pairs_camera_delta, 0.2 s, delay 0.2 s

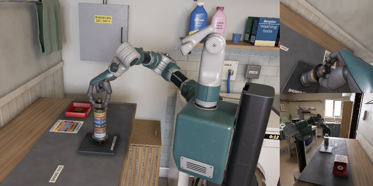R -159 35 961, -5 94 34, -97 -12 19, 31, tips 15 24 124, 24 70 125, 7 69 125, -10 42 56, -22 41 51. Base. Camera 580, 5 -94 -34

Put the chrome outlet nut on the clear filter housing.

position x=+0 y=+0 z=+0 rotation rx=-0.3 ry=+5.1 rz=+1.8 grip=-7 thumb thumb_x=+1 thumb_y=+1 thumb_z=+0 index index_x=+0 index_y=-1 index_z=-1 middle middle_x=+0 middle_y=-1 middle_z=-1 ring ring_x=+0 ring_y=+0 ring_z=+0 little little_x=+0 little_y=+0 little_z=+0 | base forward=+0 left=+0 turn_left=+0.0
